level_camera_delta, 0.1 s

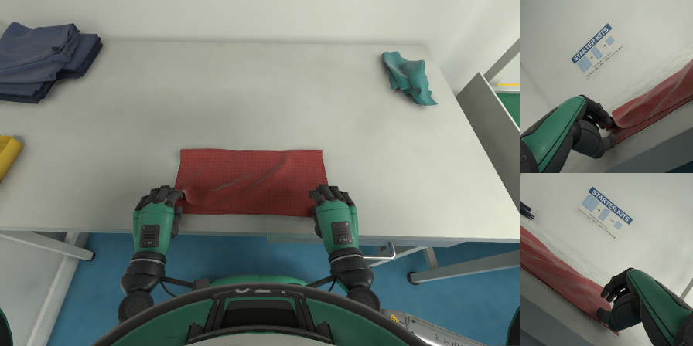R 126 498 207, -7 72 69, -7 -69 72, 18, tips 15 31 124, 21 65 125, 4 64 126, -13 65 122, -27 67 109. L -188 500 207, -1 71 71, 2 71 -71, 17, tips 15 -32 124, 21 -64 125, 4 -64 125, -12 -65 122, -27 -66 110. Base. Head 0 54. Camera 1303, 0 87 50, 100 0 0

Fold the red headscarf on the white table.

R500501501500500500504t499495501i500500500m500500500r500500500l500500500 L500501501500500500493t500494498i500504499m500502499r500505500l500505500 B500500500
